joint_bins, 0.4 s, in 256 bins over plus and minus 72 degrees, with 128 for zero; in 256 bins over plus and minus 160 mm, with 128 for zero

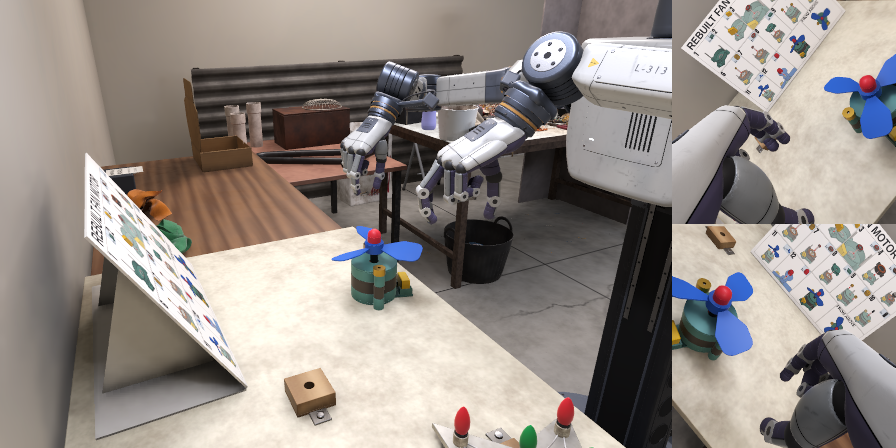R joints 65 69 -58 122 67 -69 32, 512 -258 160, 1 0 -100, 94 33 1, 27, tips 15 18 125, 15 76 126, 6 44 74, -10 40 66, -21 39 60. L joints 98 38 -88 116 67 -74 61, 524 59 213, 0 -1 -100, -94 35 0, 70, tips 15 -4 124, 24 -89 125, 6 -89 125, -10 -41 66, -21 -39 60. Torso joints 663. Base. Camera 942 578 462, -36 -85 -38, -92 40 -2

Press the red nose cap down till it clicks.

128 128 128 128 128 128 128 71 128 128 128 128 128 128 128 128 128 128 128 128 128 128 128 128 129 128 128 128 128 128 187 128 128 128 128 128 128 128 128 128 128 128 128 128 128 128 128 128 128 128
